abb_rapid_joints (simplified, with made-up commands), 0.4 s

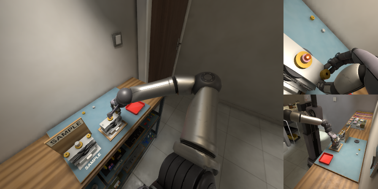R joints 146 64 30 124 71 52 -116, 476 -211 120, -1 0 -100, 100 -2 -1, 25, tips 12 21 104, 20 58 105, 5 59 105, -9 34 55. Torso joints 765. Base. Camera 111 -60 584, 54 -51 -67, -69 -73 0
MoveAbsJ [146.3,63.9,30.1,124.5,70.9,51.7,-116.0], v10, fine, tool0;
g_MoveTo 24.8;
Set_thumb [12.4,20.6,104.1];
Set_index [20.0,57.6,105.1];
Set_middle [5.2,58.5,105.3];
Set_ring [-8.7,34.3,54.6];
Set_torso [764.6];
Set_base [0.0,0.0,0.0];

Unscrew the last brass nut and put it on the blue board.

MoveAbsJ [137.4,42.4,37.5,118.2,79.2,78.3,-59.7], v300, fine, tool0;
g_MoveTo 24.9;
Set_thumb [12.3,20.8,104.1];
Set_middle [5.1,58.9,105.2];
Set_ring [-8.7,34.2,55.2];
Set_base [-0.1,0.0,0.0];
